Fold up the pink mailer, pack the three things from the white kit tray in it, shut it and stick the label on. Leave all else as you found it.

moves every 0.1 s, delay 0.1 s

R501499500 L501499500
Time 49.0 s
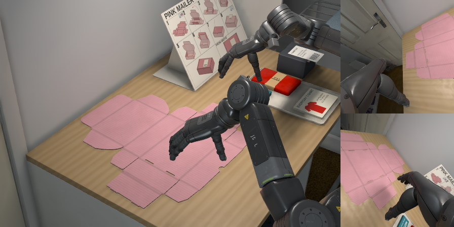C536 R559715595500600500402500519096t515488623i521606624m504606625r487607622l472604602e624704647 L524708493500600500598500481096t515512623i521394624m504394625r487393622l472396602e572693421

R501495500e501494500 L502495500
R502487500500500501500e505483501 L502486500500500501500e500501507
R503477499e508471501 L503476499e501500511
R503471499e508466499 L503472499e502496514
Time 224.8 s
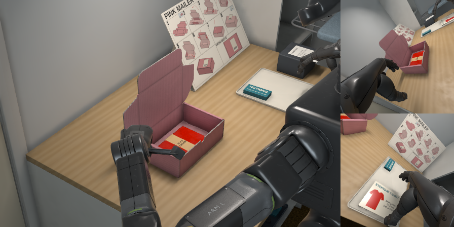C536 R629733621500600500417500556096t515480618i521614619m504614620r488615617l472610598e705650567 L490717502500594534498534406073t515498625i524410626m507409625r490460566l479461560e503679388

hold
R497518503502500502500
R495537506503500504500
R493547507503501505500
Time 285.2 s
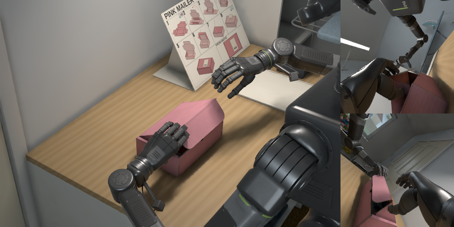C536 R547716575434571475448433446068t515505624i521588625m504589625r487589622l472591609e663713593 L510731534531531590437577495048t514484624i521423625m504419626r488426622l472425609e517737427

R500492496500512484500
R500492495500512484500
R500492495500513484500
R500492496499513483500
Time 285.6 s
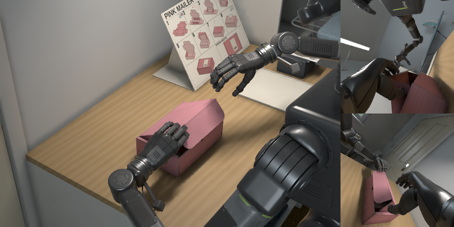C536 R547714573449585485427448456068t515505624i521588625m504589625r487589622l472591609e665700599 L510731534531531590437577495048t514484624i521423625m504419626r488426622l472425609e517737427

R500492496499513483500
R500493496499513483500
R499493496500513484500
R496495497500514486500
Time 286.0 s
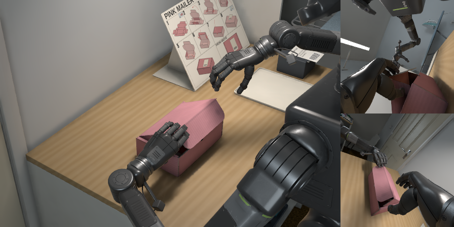C536 R548711572467594492410467471068t515505624i521588625m504589625r487589622l472591609e659694603 L510731534531531590437577495048t514484624i521423625m504419626r488426622l472425609e517737427

R491497496500515490500
R482502496500517497500
R475506494501518504500
R475508491502519507500
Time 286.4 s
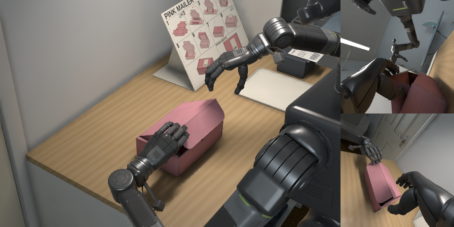C536 R543711571476597499403476491068t515505624i521588625m504589625r487589622l472591609e647695605 L510731534531531590437577495048t514484624i521423625m504419626r488426622l472425609e517737427

R479508487502519508500
R483508485502519508500
R484508483502519508500
R484508483502519507500
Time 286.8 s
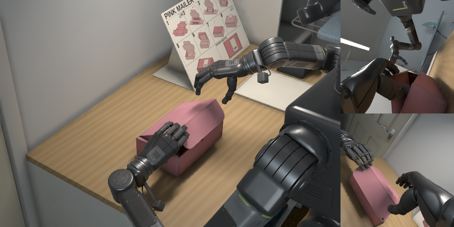C536 R535715566467594508407466515068t515505624i521588625m504589625r487589622l472591609e636704602 L510731534531531590437577495048t514484624i521423625m504419626r488426622l472425609e517737427

R485508482502519507500
R488508480503520507500
R493509476503520508500
R498508473502519508500
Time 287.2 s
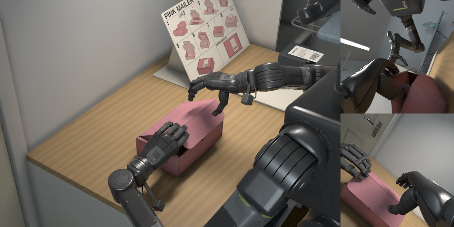C536 R529718559462590520418457538068t515505624i521588625m504589625r487589622l472591609e620716594 L510731534531531590437577495048t514484624i521423625m504418626r488426622l472425609e516737427

R502507475502517507500e467519471
R502503485501511504500
R501501495
hold
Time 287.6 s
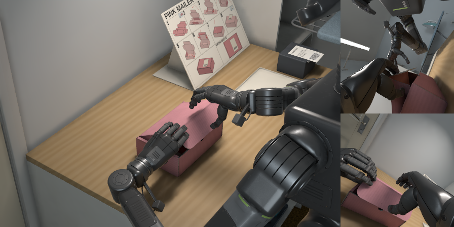C536 R529721551460587529431450552068t515505624i521588625m504589625r487589622l472591609e608724583 L510731534531531590437578495048t514484624i521423625m504418626r488426622l472425609e516737427

hold
hold
R496507505
R492515509t500502500i500499500m500498500r500498500l500499500
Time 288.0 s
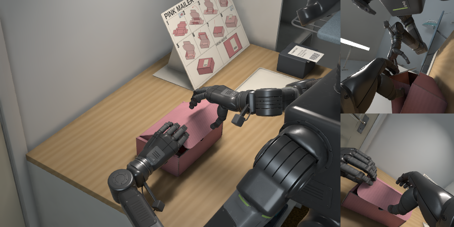C536 R529722552460587529431450552068t515505624i521588625m504589625r487589622l472591609e608724583 L510731534531531590437578495048t514484624i521423625m504418626r488426622l472425609e516737427

R490515511501500501500t500505500i500497500m500499500
R491508509502499503500t500501500i500499500m500498500 L500499501t501501500
R495502505502499503500 L498496499t501502500i500498500m500501499r500497500l500497501
R498500503 L495490497t501503500i500497500r500494500l500495500
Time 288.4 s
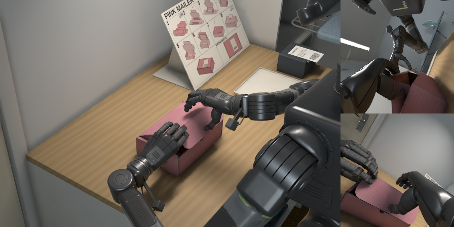C536 R525726555458585531431448551065t515507624i521586625m504587625r487587622l472589609e611725584 L510731534531531590437578495049t514484624i521423625m504419626r488426622l472425609e516737427

L495477492499500501500t500508500i500491500m500494500r500488500l501487500
L495467489496500501500t500509500i500491500m500492500r500488500l501488499
L492472496490498502500
L487483506485495502500t500503500
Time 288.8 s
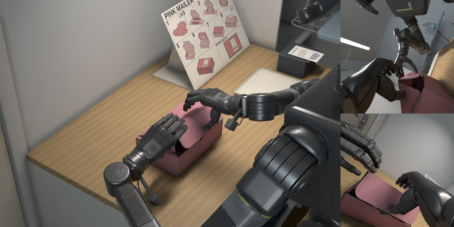C536 R525726555457585531432447550065t515507624i521586625m504586625r487587622l472590609e612725584 L507722531531535589436577492064t515493624i521414625m504413625r488414622l473411609e514734424

R501500500t501501500 L485492513482494502500
L484494515481494503500t500495500i500503500m500503500r500502500l499500500e473472503
L487497518481494503500i500505500m500505500r500504500l499502500
L489500521481494503500t500498500i500501500m500501500l499502499
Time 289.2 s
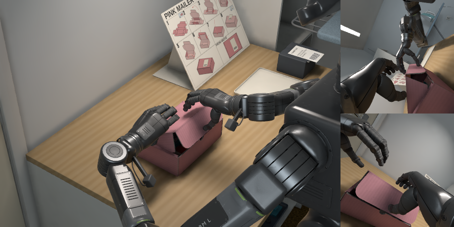C536 R525726555457585531432447550064t515507624i521586625m504586625r487587622l472590609e612725584 L501720535523557579435570469064t515492624i521414625m504413625r488413622l473414610e504725424

L492502524480494503500t500493500i500504500m500501500
L493502525480494503500t500499500i500501500m500502500l500496499
L493503526481494503500t500495500i500503500m500502500l500498499
L493503526481494503500t500502500i500499500
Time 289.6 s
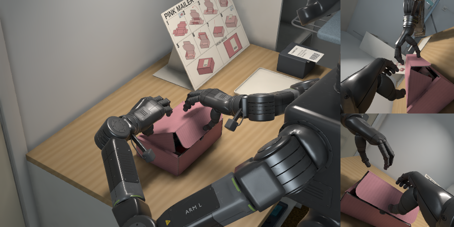C536 R525726555457585531432447550064t515507624i521586625m504586625r487587622l472590609e612725584 L497722544515577562437556446056t515488624i521417625m504416625r488416622l472413609e495715431

L492503526481494503500i500499500
L493503526480494503500t499500500i500502500m500502500r500503500l500501500
L494505527480494503500t500496500m500501500l500503500
L495506528481494503500t500489500i500506500m500502500
